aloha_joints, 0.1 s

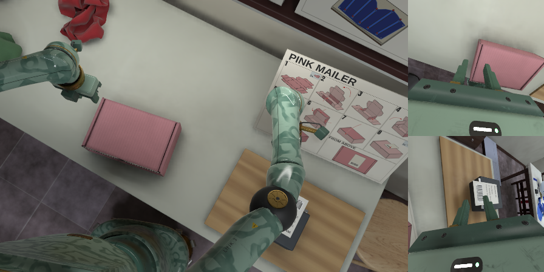R joints 70 41 -90 43 134 -152 -23, 394 -506 136, -70 -32 -64, -70 17 69, 32. L joints 86 18 -99 75 115 -93 -102, 511 84 168, -1 0 -100, -15 -99 0, 36. Torso joints 451. Base. Camera 214 -305 1135, 24 5 -97, 17 -99 -1
[1.496, 0.308, -1.725, 1.312, 2.001, -1.629, -1.788, 0.33, 1.221, 0.710, -1.578, 0.755, 2.337, -2.644, -0.393, 0.29, 0.451, 0.000, 0.000, 0.000]

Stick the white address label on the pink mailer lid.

[1.501, 0.305, -1.730, 1.317, 1.991, -1.634, -1.786, 0.33, 1.239, 0.699, -1.719, 0.716, 2.282, -2.597, -0.424, 0.29, 0.450, 0.000, 0.000, 0.000]
